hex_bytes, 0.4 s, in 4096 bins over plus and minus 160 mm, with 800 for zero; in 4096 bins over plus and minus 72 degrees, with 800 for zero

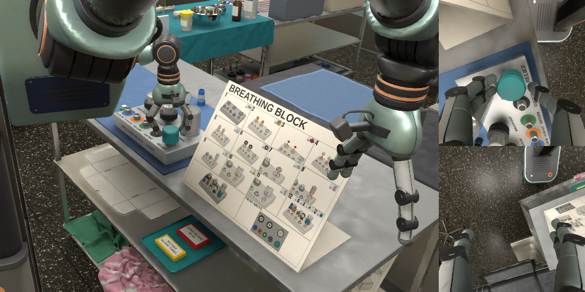R 227 374 511, 0 100 0, -35 0 94, 126, tips 0 -75 146, 12 74 147, -12 74 147. L -102 640 1158, 3 100 -1, -96 3 -29, 52, tips 0 35 145, 12 -33 147, -12 -34 147. Base. Camera 736, 3 51 86, 100 -6 0

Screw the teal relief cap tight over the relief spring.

800800800800800800000800800800800800800800800800800800800800800800CB680074E7DF8008977DF8008947EA800800800
